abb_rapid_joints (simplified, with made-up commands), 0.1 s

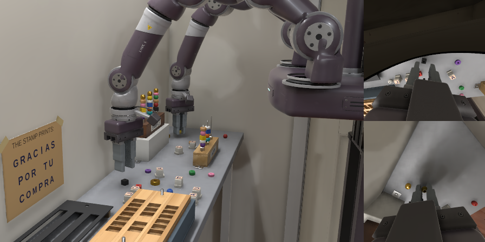R joints 15 44 43 70 0 23 32, 458 -297 26, 0 0 -100, -73 -68 0, 15. L joints 1 49 30 71 1 30 -28, 509 196 56, 0 -1 -100, -44 -90 1, 26. Torso joints 773. Base. Camera 183 1201 424, 17 -96 -23, -98 -18 2
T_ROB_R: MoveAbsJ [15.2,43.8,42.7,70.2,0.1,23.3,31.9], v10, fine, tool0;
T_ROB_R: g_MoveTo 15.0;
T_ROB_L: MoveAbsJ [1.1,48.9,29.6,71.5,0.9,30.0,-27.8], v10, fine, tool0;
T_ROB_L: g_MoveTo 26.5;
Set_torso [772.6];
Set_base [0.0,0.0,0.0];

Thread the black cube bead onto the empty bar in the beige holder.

T_ROB_R: MoveAbsJ [14.2,36.1,42.9,75.6,0.1,25.5,33.0], v400, fine, tool0;
T_ROB_R: g_MoveTo 8.8;
T_ROB_L: MoveAbsJ [1.2,48.8,29.7,71.6,0.9,30.0,-27.8], v10, fine, tool0;
Set_base [-0.1,0.0,0.0];
